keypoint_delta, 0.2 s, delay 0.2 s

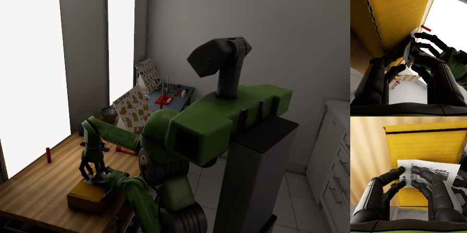R -316 762 991, -5 100 1, 96 5 -26, 12, tips 19 -14 146, 18 13 146, -18 13 146, -18 -14 146. L -244 739 953, -62 38 69, -54 -84 -2, 13, tips 19 14 146, 18 -15 146, -18 -14 146, -18 13 146. Base. Camera 848, 3 40 92, 100 -8 0

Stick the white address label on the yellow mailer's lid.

R500506500497499501506499499t500500501i500503502m500503502r500501500 L504501500498496499504505499t500500500i500496501m500500500r500501500 B500500500
